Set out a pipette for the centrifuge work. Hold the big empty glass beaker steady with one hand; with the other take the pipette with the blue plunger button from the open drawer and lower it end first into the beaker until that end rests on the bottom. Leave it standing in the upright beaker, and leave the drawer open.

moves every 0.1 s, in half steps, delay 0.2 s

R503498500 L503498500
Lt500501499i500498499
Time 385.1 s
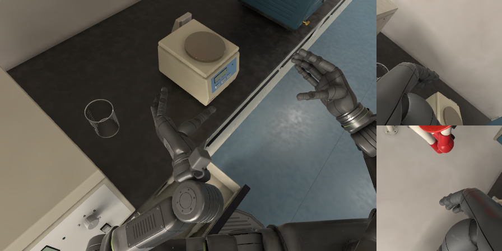C560 R573589342402487515517484597096t515488623i521606624m504606625r487607622l472604602e667653338 L507600327539510591592495461096t515512623i521394624m504394625r487393622l472396602e463650247

Lt500508497i500491496m500495498r500498499
Lt499515492i500484491m500490494r500492495l499495497
Lt500520487i500479485m500482487r500485490l499489492
Lt500516487i500484488m500482486r500483488l498483485
Lt500510491i500490490
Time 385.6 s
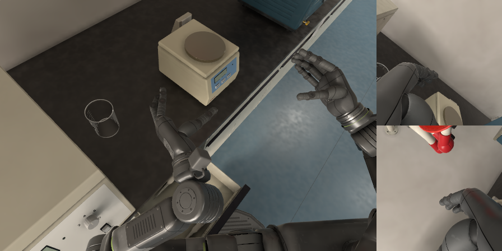C560 R573589341402487515517484597096t515488623i521606624m504606625r487607622l472604602e667653338 L507600326539510591592495461096t515523618i521385620m504387621r487388619l471393600e463650247

Li500495494m500493494r500492494
Lt500502498m500497498r500494495l500496495
Ll499496495
hold
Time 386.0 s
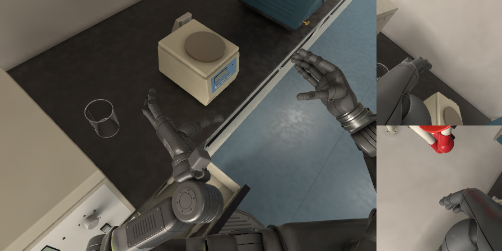C560 R573589341402487515517484597096t515488623i521606624m504606625r487607622l472604602e667653338 L507600326539510591592495461096t515536607i521371608m504371609r487373608l470379588e463650247

L506498503501502496500
L510500507501506490500
L513500512502510483500
L516500515506514476500
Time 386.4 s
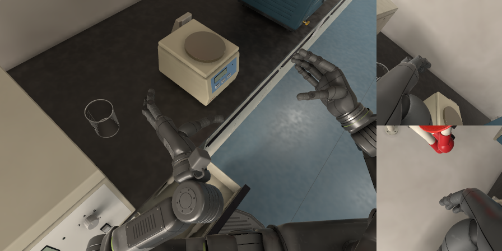C560 R573589341402487515517484597096t515488623i521606624m504606625r487607622l472604602e667653338 L507600327540509591592494461096t515537606i521371607m504370608r487369604l470376585e463650247

L521500516507520466500
L526498516506524457500
L529496518507528450500
L529494518507530442500
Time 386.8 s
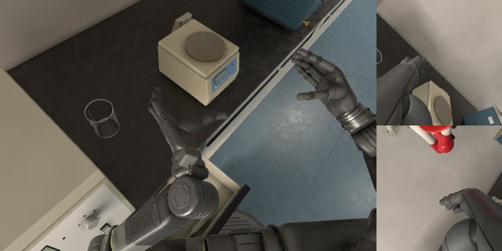C560 R573589341402487515517484597096t515488623i521606624m504606625r487607622l472604602e667653338 L510600329549499587586481452096t515537606i521371607m504370608r487369604l469376585e463653247

L529492518505534432500
L526488516505536423500
L522484512503538416500
L516480509502542408500
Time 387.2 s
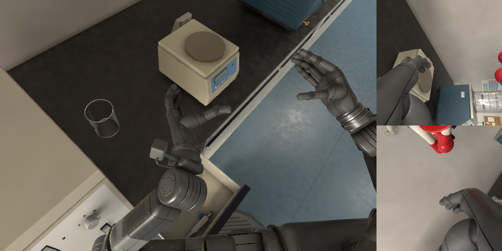C560 R573589341402487515517484597096t515488623i521606624m504606625r487607622l472604602e667653338 L516598332560473575560454435096t515537606i521371607m504370608r487369604l469376585e464658247

L506476508499546400500
L495474509497548393500
L481474507496552388500
L466476507495554383500e516552506
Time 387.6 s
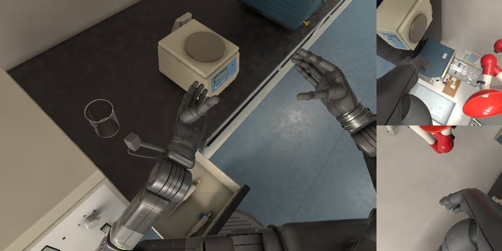C560 R573589341402487515517484597096t515488623i521606624m504606625r487607622l472604602e667653338 L518593334550436558502434425096t515537606i521371607m504370608r487369604l469376585e465666248

L451480510495558377500e517550505
L437490513495560374500e519550506
L421500515496562373500e522554509
L410514519499560373500e523552510
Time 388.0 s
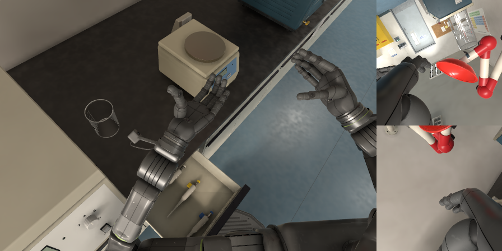C560 R573589342402487515517484597096t515488623i521606624m504606625r487607622l472604602e667653338 L510588335506413550430461441096t515537606i521370607m504370608r487369604l469376585e468675249

L401530524503560371500e526552510
L397548528509558371500e527552511
L395566529516556372500e529550513
R503500500 L398586532519552374500e530548511
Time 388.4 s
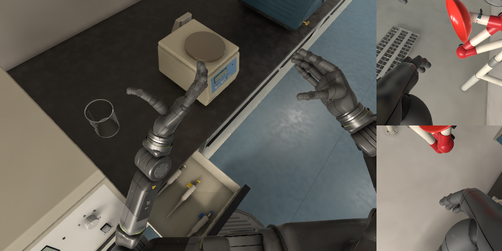C560 R573589342402487515517484597096t515488623i521606624m504606625r487607622l472604602e667653338 L490592339456433560410539478096t515537606i521370607m504370608r487369604l469376585e472685250

L403604533522546377500e530546511
L412618531525538383500e530542511
L424632528527528387500e529538510
L438640524528520391500e529534510
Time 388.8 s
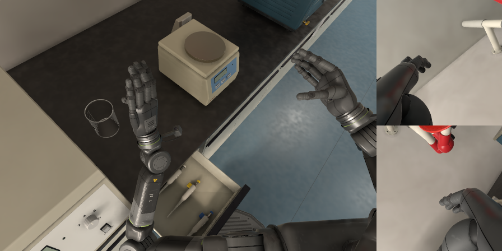C560 R573589342402487515517484597096t515488623i521606624m504606625r487607622l472604602e667653338 L468610346439473575472595511096t515537606i521370607m504370608r487369604l469376585e478695253

L452644521529512397500e530532511
L465644515526504405500e529530513
L478644510525498412500e527528511
L492638503520492421500e526526510
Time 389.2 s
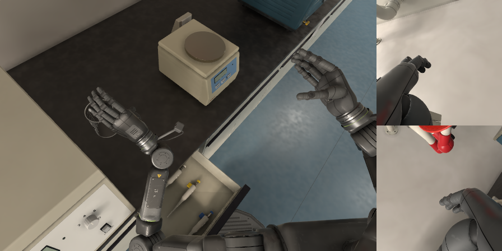C560 R573589342402487515517484597096t515488623i521606624m504606625r487607622l472604602e667653338 L454643353444506583554579531096t515537606i521370607m504370608r487369604l469376585e486704255

L503628500518488430500e523522510
L510616495515486438500e522518509
L515604492513486447500e520516507
L517586491509486457500e517514508
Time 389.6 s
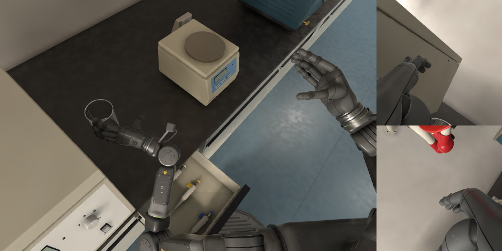C560 R573590342402487515517484597096t515488623i521606624m504606625r487607622l472604602e667653338 L452668353447521583581541541096t515537606i521370607m504370608r487369604l469376585e490708257

L519574491505486464500e515512508
L517556491504488471500e510508507
L515542492503490479500e509506505
L511526494501494487500e506504503
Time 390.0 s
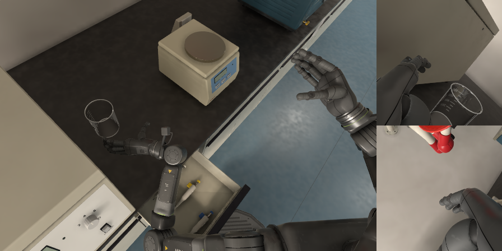C560 R573590342402487515517484597096t515488623i521606624m504606625r487607622l472604602e667653338 L455687352448531579585510552096t515537606i521370607m504370608r487369604l469376585e494711258

L507512495500496494500e503502503
L504502498
hold
hold
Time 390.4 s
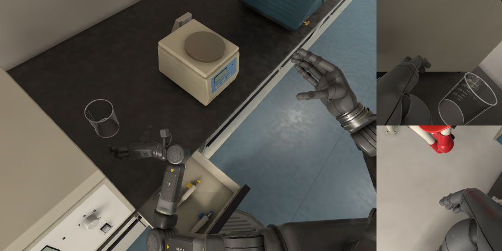C560 R573590342402487515517484597096t515488623i521606624m504606625r487607622l472604602e667653338 L457694351447536577583500556096t515537606i521370607m504370608r487369604l469376585e495712259

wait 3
L503494497
hold
hold
L503496500
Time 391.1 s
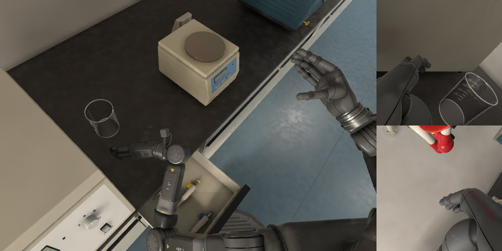C560 R573590342402487515517484597096t515488623i521606624m504606625r487607622l472604602e667653338 L457694350447536577583500556096t515537606i521370607m504370608r487369604l469376585e495712259

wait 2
L490502505t500496503i500504503m500504503r500504503l501502502
L474508511t500493505m500503501
L449514521t500498501i500501502m500502502r500502502
L431520529t500495503i500501501m500502501r500501501e483484509
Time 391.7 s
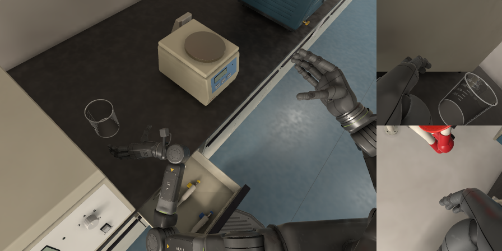C560 R573589342402487515517484597096t515488623i521606624m504606625r487607622l472604602e667653338 L456694351447536577583500556096t515535608i521372608m504372610r487371606l470378587e495712259

L418524534t500484509i500508504m500506503e479480514
L420524535t500500501i500502501m500501500e483480519
L438518527t500493504i500505503m500502501e488486519
L460510518t500509495i500496499m500497500
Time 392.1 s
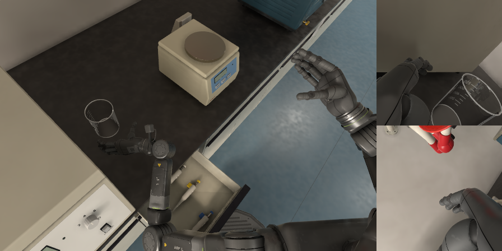C560 R573590342402487515517484597096t515488623i521606624m504606625r487607622l472604602e667653338 L442699357447536577583500556096t515524615i521378612m504376612r487373607l471380590e492709261

L483504507m500498500
Li500496498
hold
L501498499
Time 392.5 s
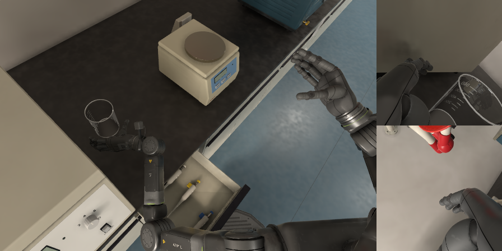C560 R573590342402487515517484597096t515488623i521606624m504606625r487607622l472604602e667653338 L434701361447536577583500556096t515531611i521375611m504374612r487373607l471380590e491707264

hold
L499498501
L497502506
L491508516
L484514526
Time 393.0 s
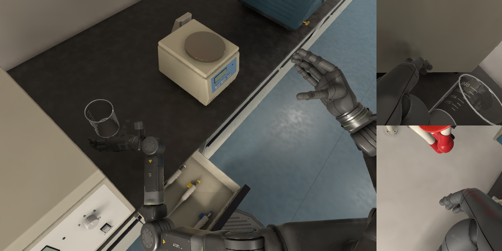C560 R573590342402487515517484597096t515488623i521606624m504606625r487607622l472604602e667653338 L434702361447536577583500556096t515532610i521374610m504374612r487373607l471380590e491707265

L478520537
L474526541
L474528544t500495504i500505504m500505504r500505504l501503503
L476524538
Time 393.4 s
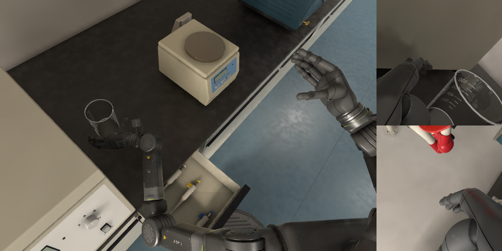C560 R573590342402487515517484597096t515488623i521606624m504606625r487607622l472604602e667653338 L431705366447536577583500556096t515532610i521374610m504374612r487373607l471380590e492707269

L482516529i500505504m500505504r500505504
L487510520i500503502m500503502r500503503e498488523
L491506513t500499501r500502502
L493502507m501500500
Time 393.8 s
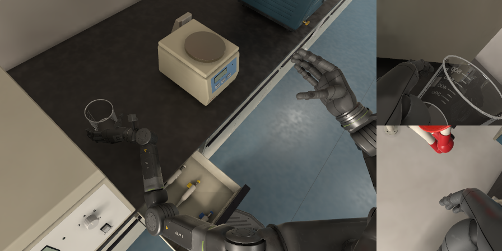C560 R573590342402487515517484597096t515488623i521606624m504606625r487607622l472604602e667653338 L425710374447536577583500556096t515528614i521379614m504378615r487378611l472384593e493705277

Lt500496502i500505503m500503501
Lt500499500i500501501m500500501
L503498500
Lt500498501i500503502m500504503r500506504l500505504
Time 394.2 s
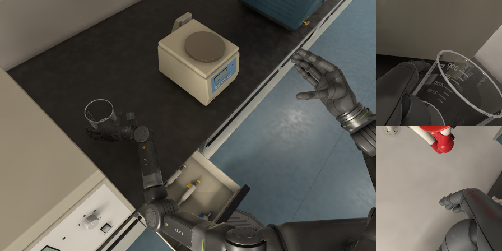C560 R573590342402487515517484597096t515488623i521606624m504606625r487607622l472604602e667653338 L424711376447536577583500556096t515526616i521381616m504380617r488379613l472384594e493704279

Lt500496502i500505503m500506503
Li500505503m500506503r500506504l499505504
Lt501497502i500504503m500505503r500505503l499506504
Li500504503m500504503r500505503l499507505
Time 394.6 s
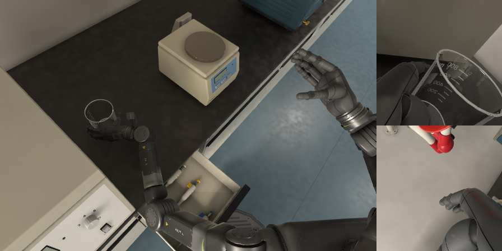C560 R573590342402487515517484597096t515488623i521606624m504606625r487607622l472604602e667653338 L424712376447536577583500556096t515523617i521385618m504384619r488384616l473390598e493704280

Lt500498502i500505503m500504503r500505503
Lt500497502i500506504m500504503r500505502l500504502
Lt500495502i500502501m500505502r500506501
Lt500494503m500506501r500505501l500499500
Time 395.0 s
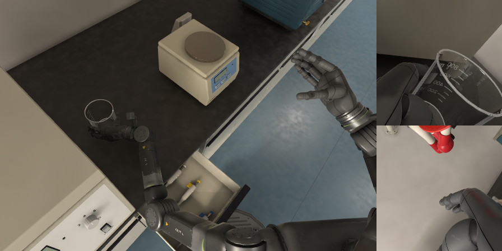C560 R573590342402487515517484597096t515488623i521606624m504606625r487607622l472604602e667653338 L424712376447536577583500556096t515520619i521390622m504389623r488390620l472398604e493704280

Lt500499500m500506500r500505500
Lm500505500r500506500
Lm500506500r500505500l500504502
Lm500506500r500506500l500505502
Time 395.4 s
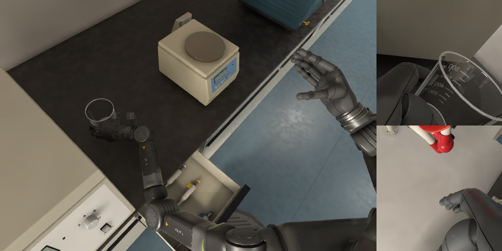C560 R573590342402487515517484597096t515488623i521606624m504606625r487607622l472604602e667653338 L424711376447536577583500556096t515518620i521393624m504396625r488397621l472399604e493704280

Li500499499m500501500r500502500l500501501
Lt500482505i500510503m500504501
Lt501463505i500519504m500509500
Lt501449502i500526504m500515500
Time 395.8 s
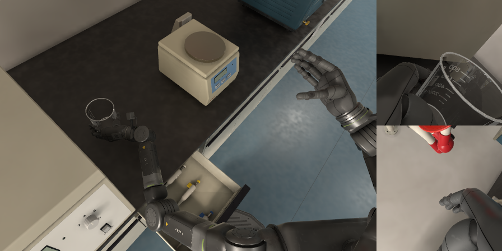C560 R573590342402487515517484597096t515488623i521606624m504606625r487607622l472604602e667653338 L424712376447536577583500556096t515518620i521395624m504400625r488403621l473406607e493704280

Lm500515500
hold
L501496499500500500500m500516500
Li499527504
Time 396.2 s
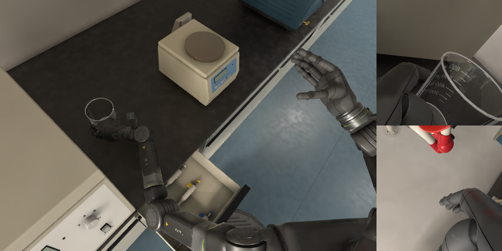C560 R573590342402487515517484597096t515488623i521606624m504606625r487607622l472604602e667653338 L424712376447536577583500556096t516513622i521397625m504400625r488402621l472404606e493704280

Li499526504r500506501
hold
Rt500502501i500498501m500497500r500497500l500498501
R504506498500500497500t500508501i500492501m500492500r500492500l500494503 L501492499
R507518501500500494500t500511501i500489501m500488500r500488500l500492504 L504486498t499455500m500519500r500507501
R512540505501500490500t500512500i500487500m500488500r500488500 L513478501500504500500
R515558508502500483500t500512500i500489500m500488500r500488500l501495502 L526472504500506500500
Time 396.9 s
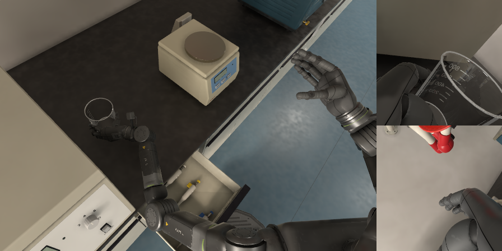C560 R573590342402488515517484597096t515491624i521602625m504603625r488603622l472602604e667653338 L424711376447536577583500556096t516512623i520395624m504399625r488402621l472403606e493704280

R518582510502498477500t500512501i500495501m500497500r500494500l501494503e553534486 L546468506500512497500
R519596512503498473500t500503500i500499500m500499500r500499500l500493503e561534480 L565468505500518497500
R519608512503498470500t500505500i500498500m500498500r500499500l500495502e562538476 L584472506500526497500
R516608509503498467500t501521497i500489499m500493499e557534476 L599480506497530497500t499456500i500528505r501508501
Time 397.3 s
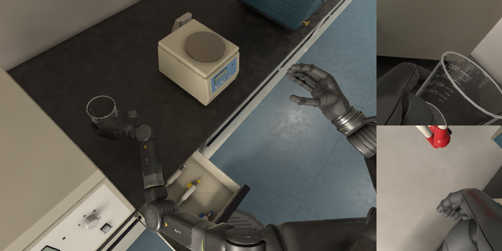C560 R575602344401498514515481597067t515507625i521588626m504589625r488588622l473594607e674658336 L428708377451537579585500553096t516512623i520395624m504399625r487402621l472403606e493704278

R513612506501496466500t500499500i500500499m500498500r500498500e553530475 L608486506497534497500
R511612502502494464500i500502500m500499500l500502499e547526475 L612490507498534496500
R507614498502494464500e540524477 L614490508500534497500
R503612494502492464500l500501499e532518480 L615492510500534497500t498457500i500529504
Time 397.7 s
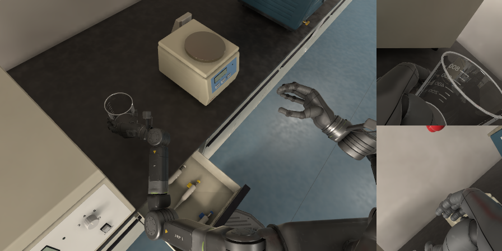C560 R578625346403519513508477597049t516520624i521582625m504585625r488587622l473588610e686665331 L447704379468539586593498536096t516512623i520396625m504399625r487402621l472403606e493707272

R499612489502490464500e525514485 L614492508499534499500
R498612487502490464500e516514488 L614496508499534499500i500528504e502508486
R493610483504490463500l499503499e507512493 L614496508501534499500e504506490
R489608479504488463500l499503499e497510497 L612496510501534499500e505504491
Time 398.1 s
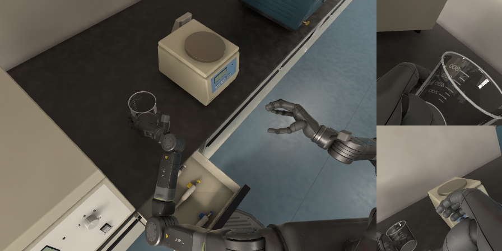C560 R578648345410542508497475597063t515508625i521586626m504586625r488587622l474585610e693670327 L471703381489540591599497513096t515512623i520395624m504399625r487402621l472403606e494709267

R486608474504486463500e487510502 L612500510501536499500e505506494
R481608470504484463500l499503499e481512507 L612500510503538500500e503504497
R477604466502482464500l499503499e471510511 L607502510503538500500e500502497
R474602463501482463500 L600502509504540501500e497498497
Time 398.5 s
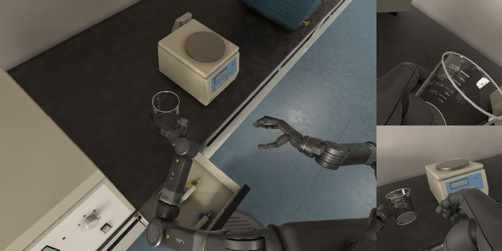C560 R576672341423563503483475595063t515508625i521586626m504586625r488587622l474584610e693672326 L494704383511540591599496490096t515512623i520395624m504399625r487402621l472403606e495710266

R471600460501480463500l500503499 L590506508504540501500e491494495
R467594459502478464500 L578508506504540501500e486490495
R462592455501478466500 L564512504504536501500t499458501e483486495
R462590452501478466500l499503499 L553514504506534503500
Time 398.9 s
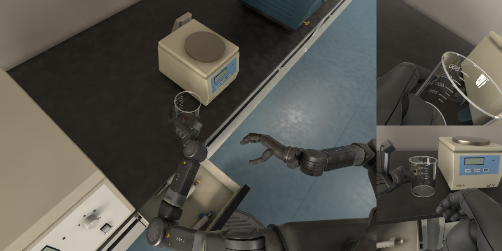C560 R572694334441581495465480592063t515508625i521586626m504586625r488587622l474584611e686674329 L515705385535538585593497463096t515512623i520395624m504399625r487402621l472403606e495710265

R459586450500476467500 L536516505504526501500
R456582450500474467500l499503499 L523516502504520501500
R455580449498472469500l499503499 L513514501
R453576447500472470500e408502506 L507512498
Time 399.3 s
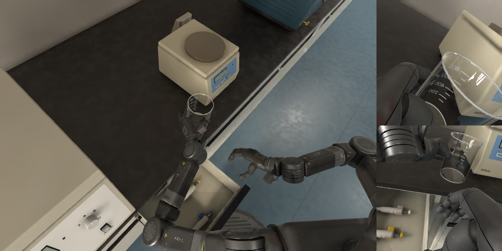C560 R564712325463592488447490585063t515508625i521586626m504586625r488587622l474583611e672677332 L526708386553536577582499443096t515512623i520395624m504399625r487402622l472403606e492708265

R449572446497474473500e405504501 L504508498500502500500
R445570445499476475500e403514491
R443568443497478479500e411548468 Lt498459501
R443564443498482485500e424578447 L501500499
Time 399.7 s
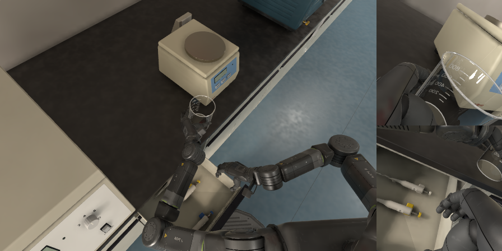C560 R555729315486597482432504573063t515508625i521586626m504586625r488587622l474583611e654678333 L528711387557536574579500439096t515512623i520395624m504399625r488402622l472403606e492708264

R448556447498488490500e440586438
R457546455500492494500e451576437
R470530470500496497500e468554452
R482520481e478534467
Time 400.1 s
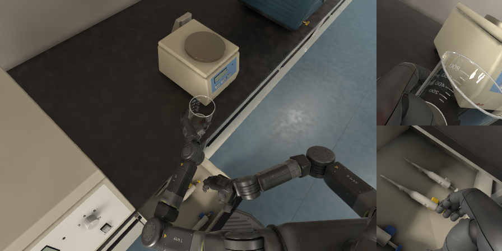C560 R544742303501598479424514563063t515508625i521586626m504586625r488587622l474583611e639690324 L528711386557536574579500439096t515512623i521395624m504399625r488402622l472403606e492708264

R494508492501500499500e489516485
hold
R501498501
Lt497460501i500529505
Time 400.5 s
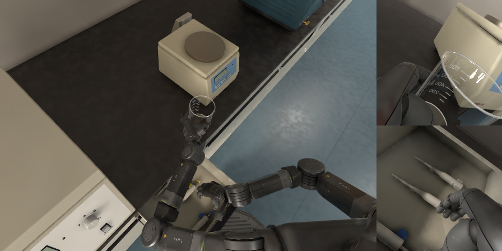C560 R540747299503598479423516562063t515508625i521586626m504586625r488587622l474583611e634698317 L528711386557536574579500439096t515512623i521395624m504399625r488402622l472403606e492708264

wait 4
R503496500
hold
hold
hold
R500506494l499506498
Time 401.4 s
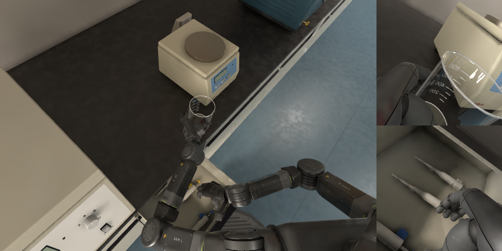C560 R540747299503598479423516562063t515508625i521586626m504586625r488587622l474583611e634698317 L528711386557536574579500439096t515512623i521396625m504399625r488402622l472403606e491708264

R497516489e497522479
R492532476e495544455
R486544468l499501499e491558435 Lt497461501i500529504r500509501
R484554461l499501499e490562424
R487558461e490558421
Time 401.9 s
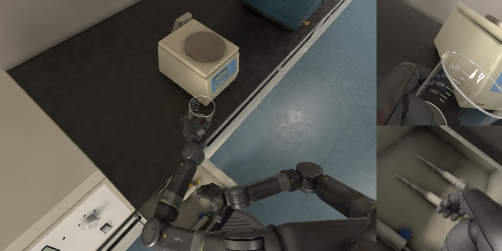C560 R539750297503598479423516562063t515508625i521586626m504586625r488587622l474585610e633702313 L528711386557536574579500439096t515512623i521396625m504399625r488402622l472403606e491708264

R493556466500500500500l500502499
R499552475e494516473
R501544484e498504490
R504536493l499504499e500504494
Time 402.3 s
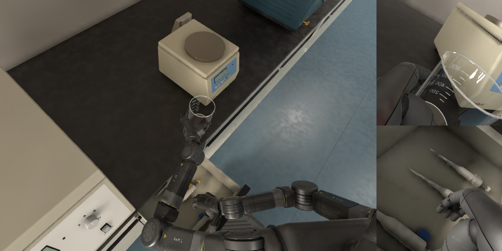C560 R536762289504598479423516562063t515508625i521586626m504586625r488587622l474582611e632713299 L528711386557536574579500439096t516512623i521395624m504399625r488402622l472403606e492708264

R504528496e500502497
R504524498e497498503
R503516500e497496503
R503508500
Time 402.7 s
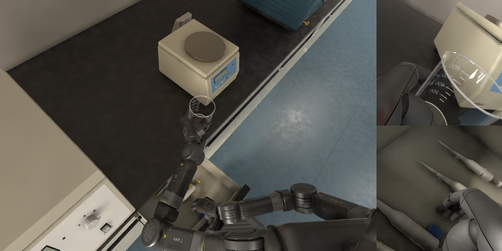C560 R536770287504598479423516562063t515508625i521586626m504586625r488587622l474581611e632714298 L528711386557536574579500439096t516512623i521395624m504399625r488402622l472403606e492708264

R504508498
Rm500502501
Rt500502500i500498500m500498501r500497500l498506498
Rt500504500i500496500m500496501r500495500l498504498
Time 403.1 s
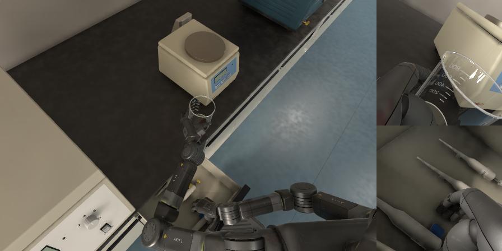C560 R536771287503598480423515562063t515508625i521586626m504584624r488586622l474582611e632714298 L528711386557536574579500439096t516512623i521395624m504399625r488403622l472403606e492708264

Rt500504500l499504498
Rt500504500i500496500m500496501r500495500l499503498
Rt500504500i500495500m500496501r500495500l499503498
Rt500504500m500496501r500495500l499503498
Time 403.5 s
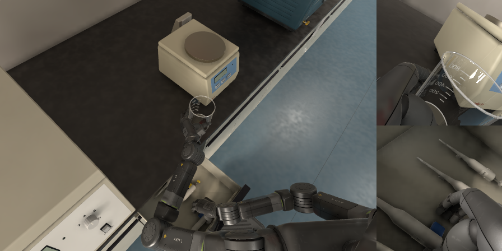C560 R536771287502598480423515562057t515511625i521583626m504582624r488582622l473583611e632714298 L528711386557536574579500439096t516512623i521395624m504399625r488403622l472403606e492708264

Rt500504500i500495500m500496501r500495500l499508498
Rt500504500i500495500m500496501r500495500
R506506500497502497500t500504500i500494500m500496501r500495500
Rt500504500i500494500m500496501r500495500
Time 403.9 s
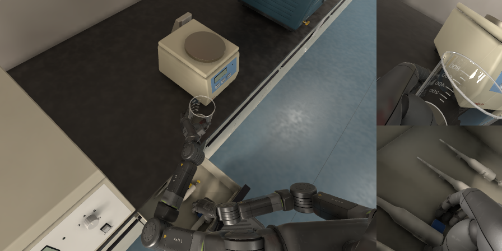C560 R536771287503598480423515562046t515516625i521576626m504578625r488575622l473588610e632714298 L528711386557536574579500439096t516512623i521395624m504399625r488403622l472403606e492708264

Rt499500500i500499500m500496501r500495500
Rm500496501r500495500 Lt498461501i499531504m500520500r501509501
Rm500496501r500495500
Ri500498499m500501500r500498500
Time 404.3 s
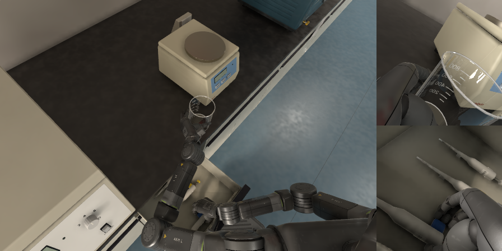C560 R536771287503598479423515562043t515516625i521574626m504574625r488569622l472590609e631714298 L528711386557536574579500439096t516512623i521395624m504399625r488403622l472403606e492708264

Rt501519496i500489498m500497499r500501500l500499500
Rt503537489i499481495m500493498
R506502500t505547481i499474492m500488497l500497501
R506498503t505545482m500487497l500497501
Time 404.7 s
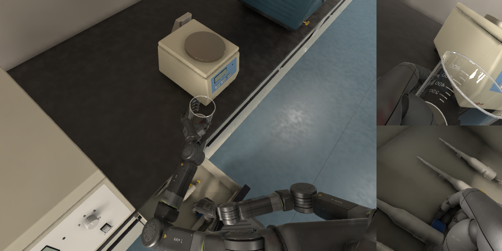C560 R536772287503598479423516562040t515518624i521573625m504573624r488567622l472589609e631714298 L528711386557536574579500439096t516512623i521395624m505399626r488403622l472403606e492708264

R505492507i499472491m500485496r500499500e501504496
R502480515l500499500e501502499
R498468520e501502496
R498460523e500502494
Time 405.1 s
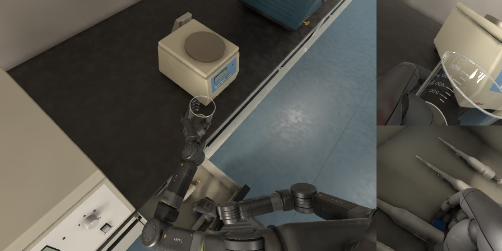C560 R536771287504598479424516562038t514520624i520574625m504574625r488567622l472586610e632714298 L528711386557536574579500439096t516512623i521395625m505399626r488403622l472403606e492708264

R498462520e499500499
R499470516
R499480513
R500488506
